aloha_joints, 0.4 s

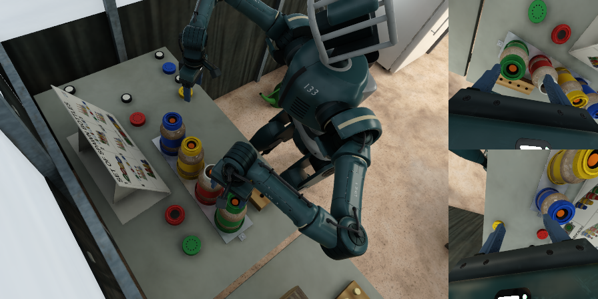R joints 117 33 -102 100 113 -90 104, 436 -118 242, -1 -1 -100, 63 78 -1, 76. L joints 96 58 -78 108 99 -105 -92, 425 268 224, 0 0 -100, 61 -80 0, 86. Torso joints 352. Base. Camera 616 550 996, -24 -47 -85, -95 28 12
[1.678, 1.012, -1.363, 1.879, 1.724, -1.835, -1.597, 0.78, 2.040, 0.572, -1.780, 1.745, 1.972, -1.568, 1.812, 0.69, 0.352, 0.000, 0.000, 0.000]

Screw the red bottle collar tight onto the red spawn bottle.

[1.679, 0.841, -1.463, 1.640, 1.658, -1.756, -0.894, 0.78, 2.040, 0.572, -1.780, 1.745, 1.973, -1.569, 1.812, 0.70, 0.351, 0.000, 0.000, 0.000]
